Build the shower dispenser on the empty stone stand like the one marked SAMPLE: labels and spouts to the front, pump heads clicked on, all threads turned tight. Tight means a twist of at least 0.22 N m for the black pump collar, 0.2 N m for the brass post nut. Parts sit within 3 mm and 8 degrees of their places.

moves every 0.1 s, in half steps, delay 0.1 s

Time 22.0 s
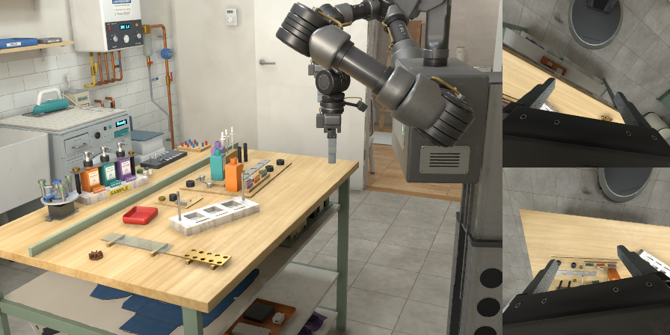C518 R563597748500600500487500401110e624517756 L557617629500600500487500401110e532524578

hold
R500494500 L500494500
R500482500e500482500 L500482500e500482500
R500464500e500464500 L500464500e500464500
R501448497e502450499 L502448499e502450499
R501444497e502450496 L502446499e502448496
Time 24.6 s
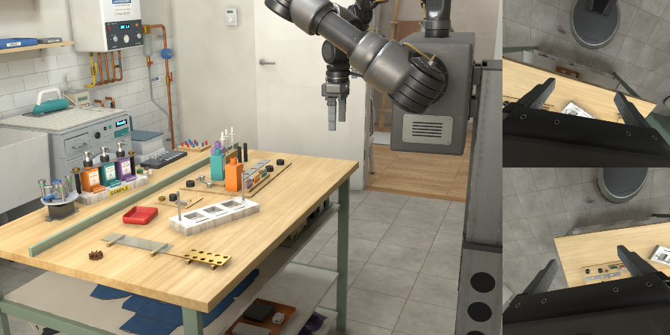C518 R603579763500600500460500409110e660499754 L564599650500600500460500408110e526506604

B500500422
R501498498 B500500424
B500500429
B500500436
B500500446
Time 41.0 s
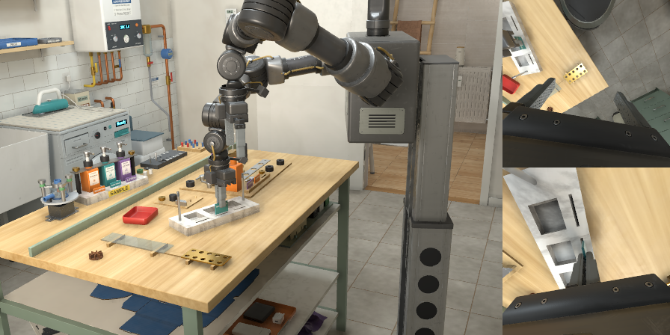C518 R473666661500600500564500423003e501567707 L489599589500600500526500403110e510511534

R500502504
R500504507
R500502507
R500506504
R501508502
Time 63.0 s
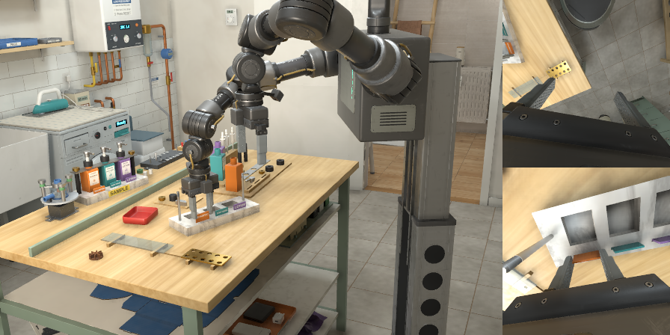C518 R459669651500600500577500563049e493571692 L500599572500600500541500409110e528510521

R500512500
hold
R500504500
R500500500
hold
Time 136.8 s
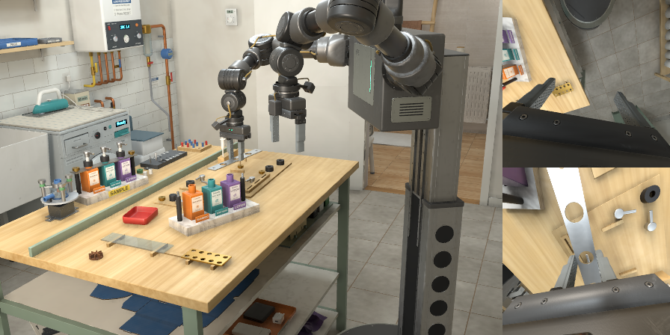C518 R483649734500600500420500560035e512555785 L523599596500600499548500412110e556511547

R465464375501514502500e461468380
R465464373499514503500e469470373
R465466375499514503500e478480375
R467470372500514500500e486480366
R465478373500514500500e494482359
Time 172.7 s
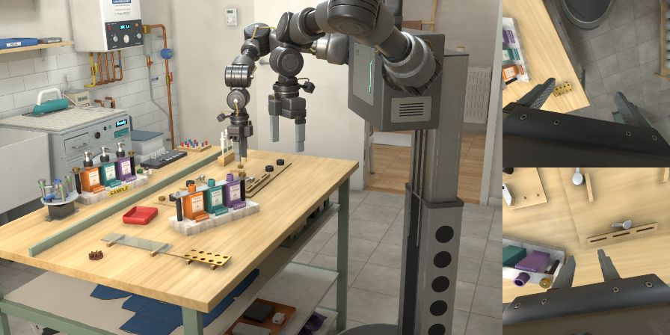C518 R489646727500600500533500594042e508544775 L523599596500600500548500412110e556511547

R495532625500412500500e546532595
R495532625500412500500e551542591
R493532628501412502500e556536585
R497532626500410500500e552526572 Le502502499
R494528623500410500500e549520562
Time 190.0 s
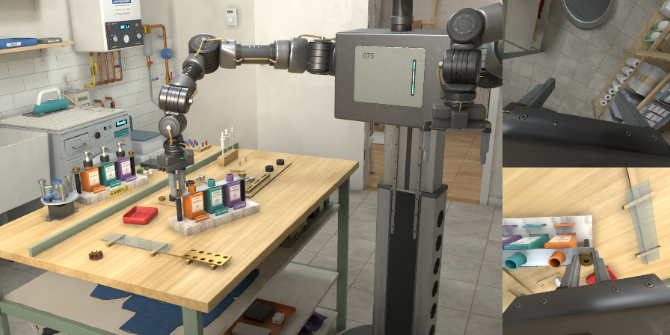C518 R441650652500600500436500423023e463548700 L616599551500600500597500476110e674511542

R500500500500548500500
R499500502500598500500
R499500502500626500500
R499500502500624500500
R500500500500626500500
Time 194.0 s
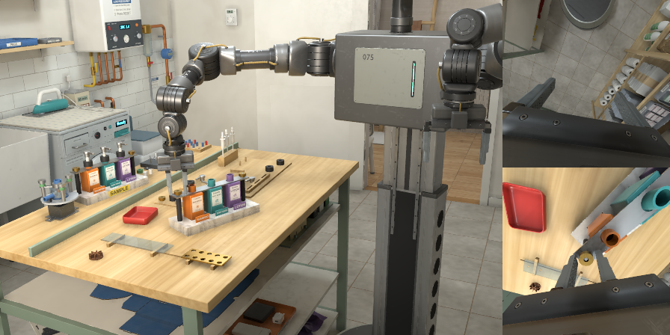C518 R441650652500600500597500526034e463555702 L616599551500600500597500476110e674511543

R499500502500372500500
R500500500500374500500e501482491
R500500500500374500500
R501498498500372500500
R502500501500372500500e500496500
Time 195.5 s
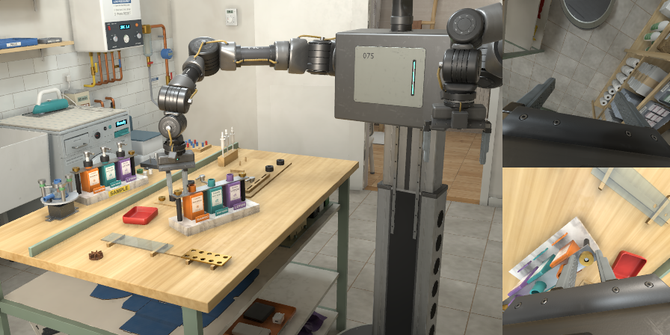C518 R441650652500600500408500462034e463551701 L616599551500600500597500476110e674511542

R500500500500414500466
R502500501500450500500
hold
R500498500500496500500
hold
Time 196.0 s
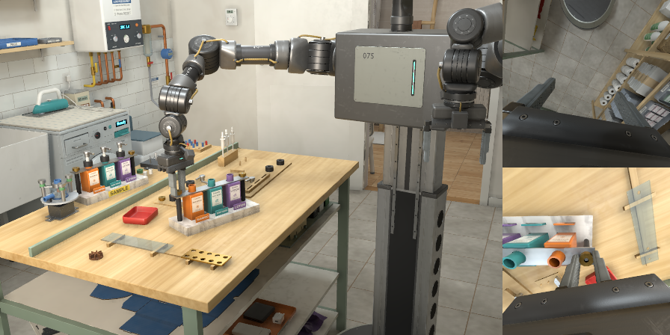C518 R441650652500600500438500422024e463549700 L616599551500600500597500476110e674511542

hold
hold
R500500500500550500500
R500500500500598500500
R500500500500624500500
R500500500500626500500
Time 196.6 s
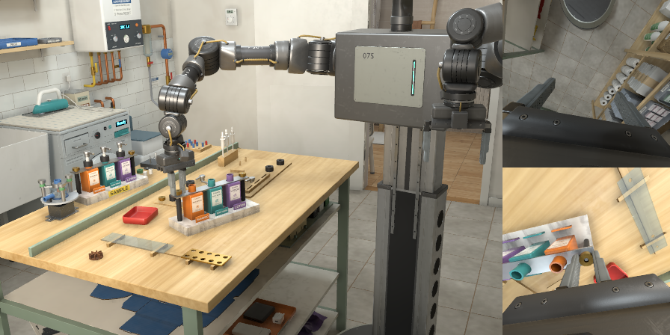C518 R441650652500600500417500444024e463551701 L616599551500600500597500476110e674511542

R500500500500628500500
R500500500500628500500e500514504
R502500501500628500500
R502500501500628500500
R502500501500626500500
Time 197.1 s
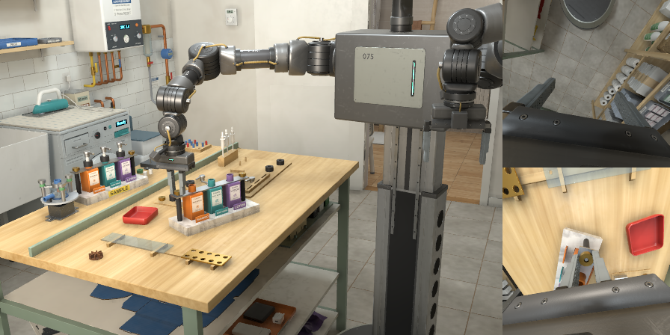C518 R440650652500600500407500538024e463555702 L616599551500600500597500476110e674511543

R502500501500626500500e499510502
R503500499500628500500
R503500499500628500500
R503500499500626500500
R503500499500628500500e500500500
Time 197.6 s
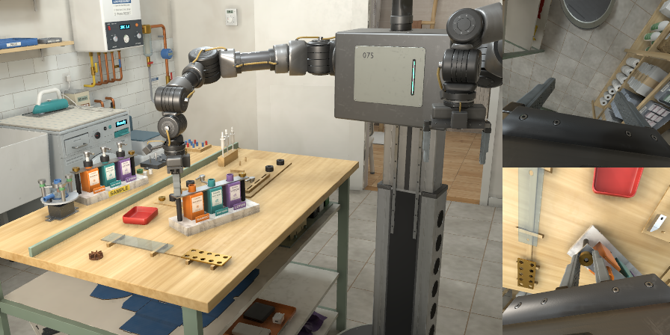C518 R440650652500600500491500600024e463558703 L616599551500600500597500476110e674511542

R503500499500628500500
R503500499500626500500e500498500
R501500498500626500500e502500501
R501500498500628500500
R501500498500628500500e502500501
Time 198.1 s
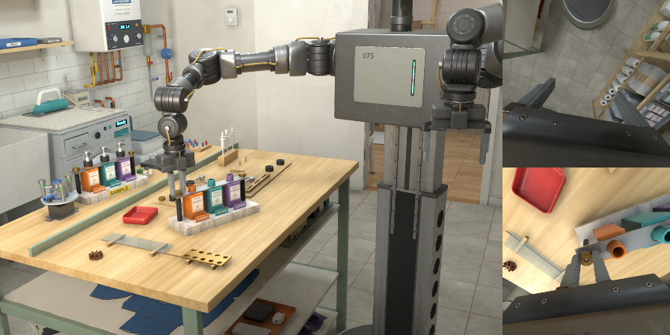C518 R441650652500600500589500545023e463559703 L616599551500600500597500476110e674511542

R501500498500628500500e502498501
R501500498500628500500
R501500498500628500500e500500500
R501500498500628500500
R500500500500626500500e501504503
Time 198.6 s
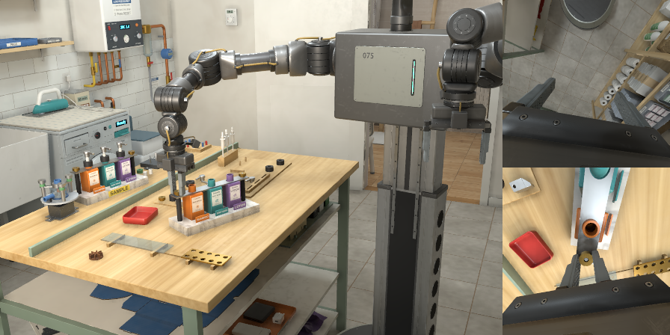C518 R441650652500600500581500441023e463559703 L616599551500600500597500476110e674511542

R500500500500608500500
R500500500500584500511
R501500498500550500500
hold
R500500500500504500500
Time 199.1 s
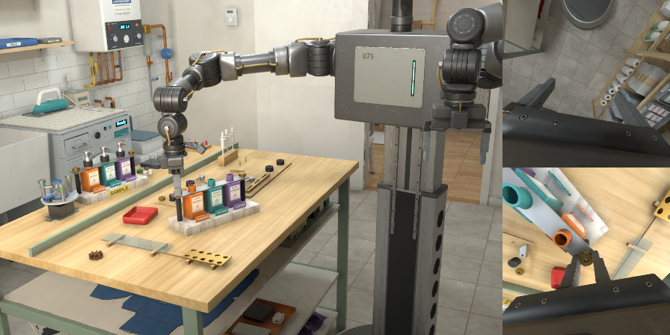C518 R441650652500600500512500401027e463561704 L616599551500600500597500476110e674511542

R500500500500492500500
R500500500500454500500
R502498501500412500500e499486497
R501498503500388500500
R500498500500382500500
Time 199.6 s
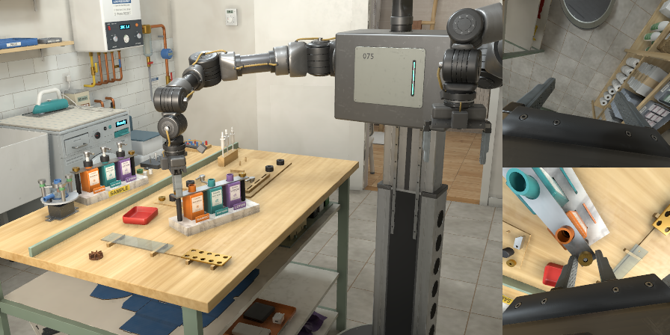C518 R441650652500600500538500408034e463560704 L616599551500600500597500476110e674511542

R500500500500382500500
R500500500500380500500e500484496
R500500500500380500500
R500500500500382500500
R500500500500384500500
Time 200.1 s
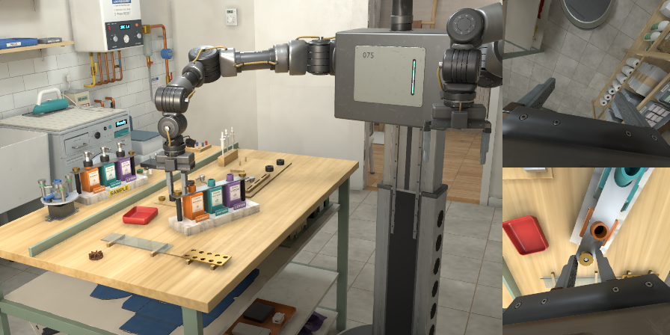C518 R441650652500600500599500484034e463557703 L616599551500600500597500476110e674511542

R500500500499382502500e501482498
R500498500500382500500
R502498501500382500500
R500500500500382500500
R500500500500382500500e500480493
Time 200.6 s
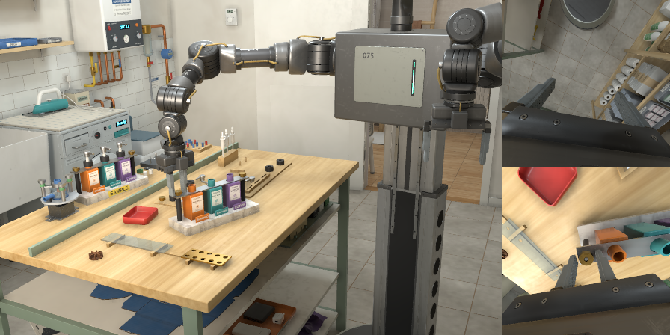C518 R441650652500600500566500575034e463553701 L616599551500600500597500476110e674511542

R500500500500380500500
R500498500500382500500e499496502
R502500501500382500500
R500500500500384500500e498502503
R500498500500382500500
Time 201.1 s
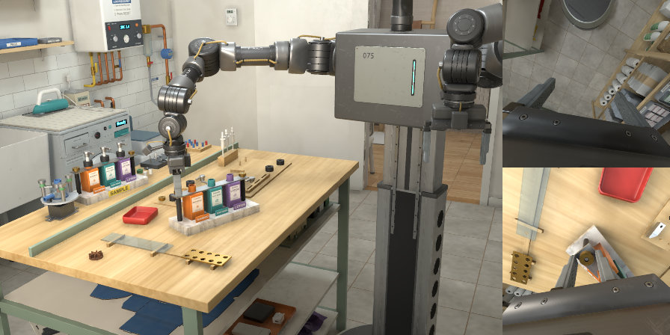C518 R441650652500600500480500598034e463551701 L616599551500600500597500476110e674511542

R499500502500382500500e499500502
R500500500500380500500
R500500500500386500500e500506504
R501500498500400500500
R501500503500422500466
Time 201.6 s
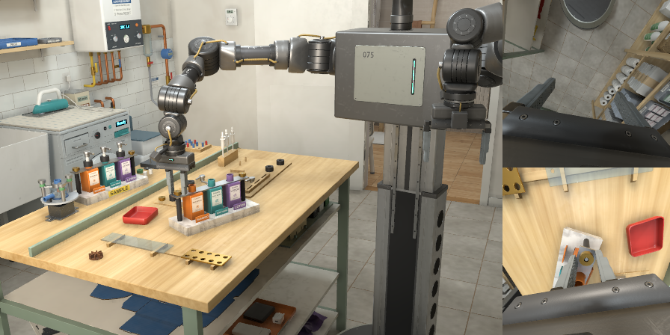C518 R441650652500600500406500535034e463551700 L616599551500600500597500476110e674511542

R500498500498454499500
R500500500
R500500500500496500500
hold
hold
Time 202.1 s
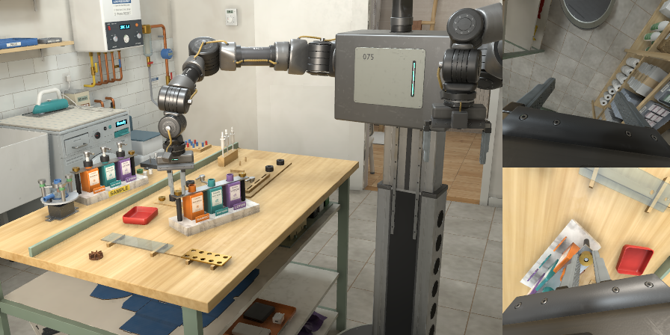C518 R441650652500600500401500489023e463550701 L616599551500600500597500476110e674511543

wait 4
R502500501
hold
hold
R502500501500544500500
R502500501500588500500
R502500501500614500500
R502500501500616500500
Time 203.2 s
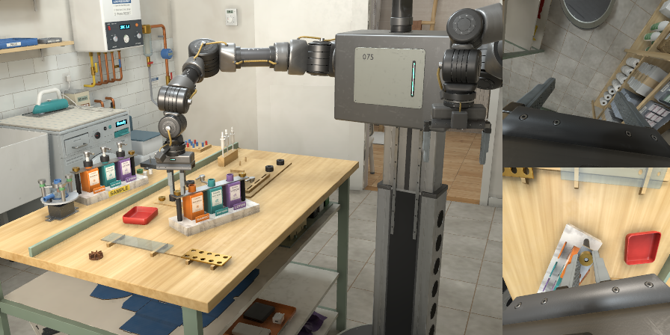C518 R441650652500600500401500516023e463552701 L616599551500600500597500476110e674511543

R502500501500616500500
R502500501500614500500
R502500501500614500500
R502500501500614500500e499510502
R502500501500616500500
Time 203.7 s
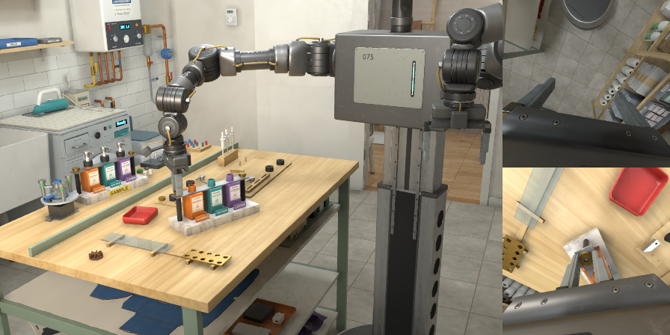C518 R440650652500600500458500591023e463556703 L616599551500600500597500476110e674511543

R502502501501616498500
R502502501501616498500
R502502501500610500500
R500500500500492500500
hold
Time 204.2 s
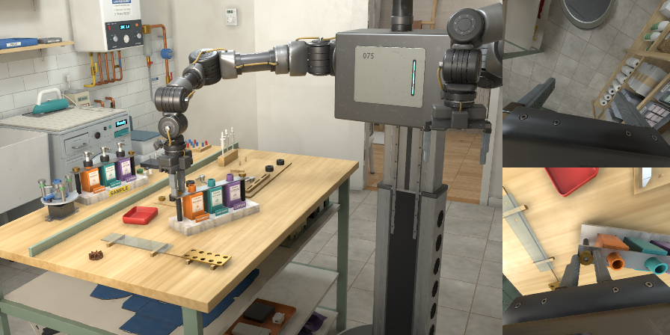C518 R441650652500600500554500584025e463559704 L616599551500600500597500476110e674511542

hold
hold
hold
R500500500500500500510
hold
hold
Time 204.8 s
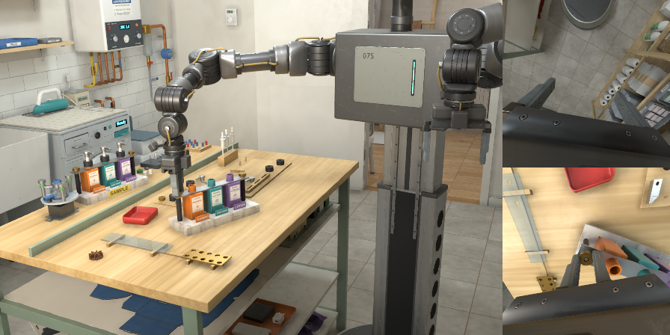C518 R441650652500600500530500595024e463559704 L616599551500600500597500476110e674511542

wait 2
R500498500
R500498500500500500466
hold
R500498500
hold
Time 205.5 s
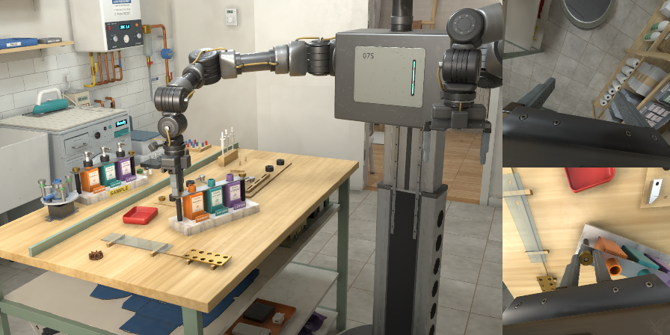C518 R441650652500600500530500595025e463559703 L616599551500600500597500476110e674511542

hold
hold
R500498500500540500500
R500498500500578500500e498504499
R500498500500580500500e500496500
R502498501500552500500
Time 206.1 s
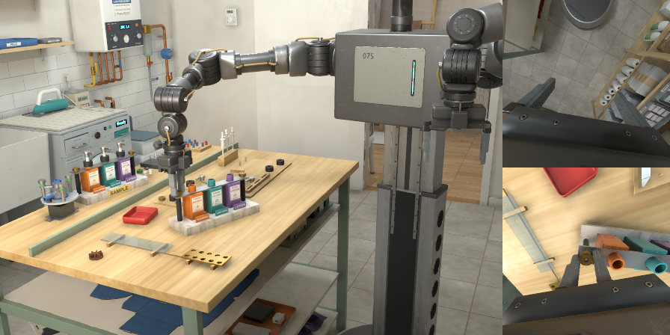C518 R441650652500600500551500586025e463559704 L616599551500600500597500476110e674511542

R503500499500528500500e499492497
R502500501500516500500
R500500500500512500500
R500500500500510500500
R500500500500510500500
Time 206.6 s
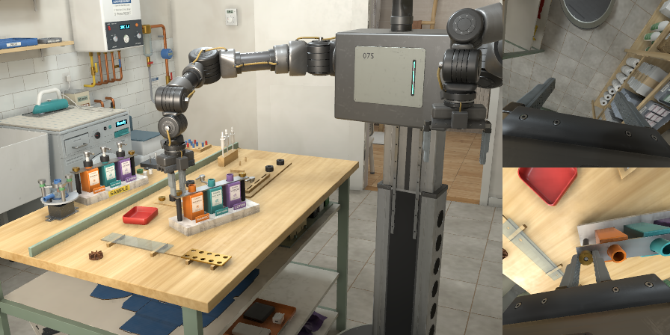C518 R441650652500600500574500568024e463558703 L616599551500600500597500476110e674511542

R500500500500512500500
R500500500500518500500
R502500501500524500500
R502500501500530500500
R502500501500532500500
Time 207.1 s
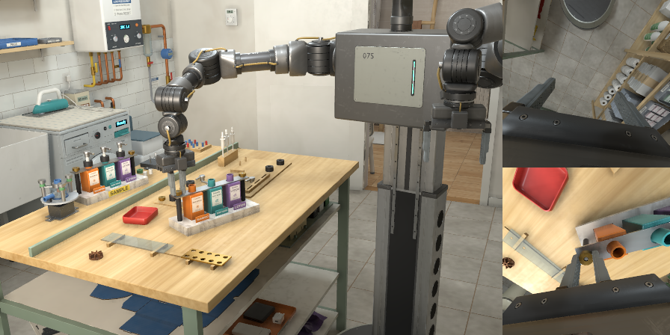C518 R441650652500600500582500558023e463559704 L616599551500600500597500476110e674511542

R501500503500532500500
R500500500500500500500
hold
hold
hold
